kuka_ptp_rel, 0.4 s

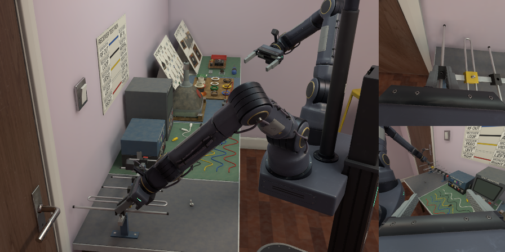R joints 53 14 14 103 46 90 47, 384 -280 358, 24 93 -28, 97 -23 7, 110. L joints 84 35 39 102 32 -5 103, 430 612 135, 64 30 -71, 43 -90 0, 17. Torso joints 534. Base. Camera -321 1420 958, 47 -76 -45, -85 -53 1

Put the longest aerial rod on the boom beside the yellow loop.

L: PTP_REL {A1 0.27, A2 0.46, A3 0.28, A4 -0.06, A5 -0.24, A6 -0.23, A7 -0.15}
L: GRIP(0.0)
